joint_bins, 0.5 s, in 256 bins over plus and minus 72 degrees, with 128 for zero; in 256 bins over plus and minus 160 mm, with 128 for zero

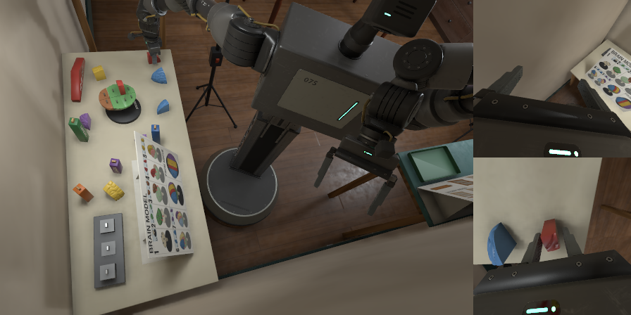R joints 112 144 -145 51 -46 9 -120, -233 -674 830, 0 0 -100, -77 -64 0, 40. L joints 156 5 -99 135 -71 10 13, 413 59 1430, 71 0 -71, -31 -90 -32, 110. Torso joints 919. Base. Camera 661 -237 1955, -43 8 -90, -27 94 21

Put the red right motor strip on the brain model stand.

128 128 128 128 128 128 129 0 128 128 128 128 128 128 128 255 128 128 128 128
